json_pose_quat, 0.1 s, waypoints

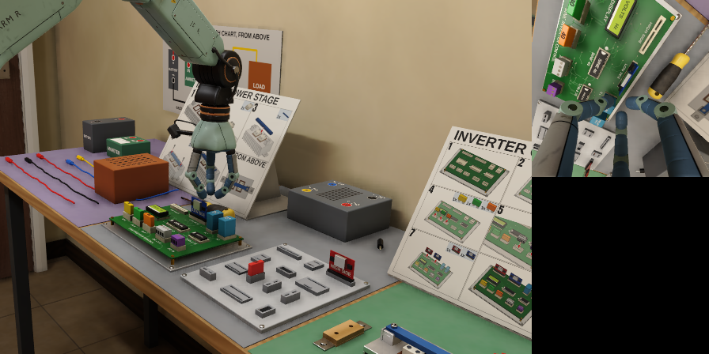R 550 138 94, -4 0 -100, 100 0 -4, 19, tips 0 -19 146, 14 9 146, -13 9 145. Base. Camera -107 -766 451, 64 72 -28, 75 -65 5
{"arm": {"position": [0.550, 0.138, 0.094], "rotation": [0.012, -0.708, -0.706, 0.015], "gripper": 0.019, "thumb": [0.000, -0.019, 0.146], "index": [0.014, 0.009, 0.146], "middle": [-0.013, 0.009, 0.145]}, "base": [0.000, 0.000, 0.000]}

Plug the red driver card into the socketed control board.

{"arm": {"position": [0.559, 0.078, 0.098], "rotation": [0.013, -0.708, -0.706, 0.016], "gripper": 0.021, "thumb": [0.000, -0.019, 0.145], "index": [0.017, 0.010, 0.146], "middle": [-0.017, 0.010, 0.146]}, "base": [-0.001, 0.000, 0.000]}
